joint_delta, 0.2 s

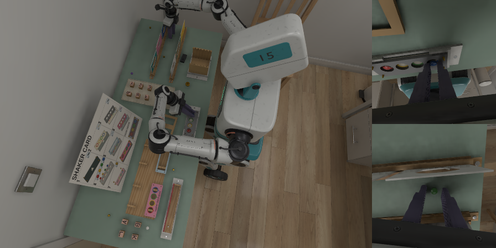R joints 95 50 -120 46 -69 74 2, 547 -528 18, 0 0 -100, -18 -98 0, 32. L joints 93 11 -114 90 134 -77 69, 270 1 33, -64 -5 -77, 7 -100 0, 14. Torso joints 315. Base. Camera 223 479 1191, 5 -33 -94, -97 -25 3

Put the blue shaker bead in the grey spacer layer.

R502497483498513491497500 L502498495500503504497515 T502 B500500500
